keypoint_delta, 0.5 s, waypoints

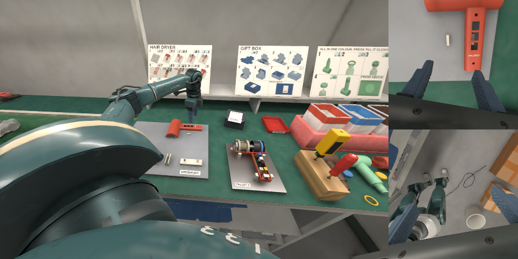R 394 147 -139, 0 100 0, 68 0 -73, 110. L -5 390 588, -1 100 -1, 34 2 94, 60. Base. Head 47 39. Camera 521, 0 63 78, 100 0 0

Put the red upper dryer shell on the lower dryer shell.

R500500500 L442524546482499510519501493 B500500500
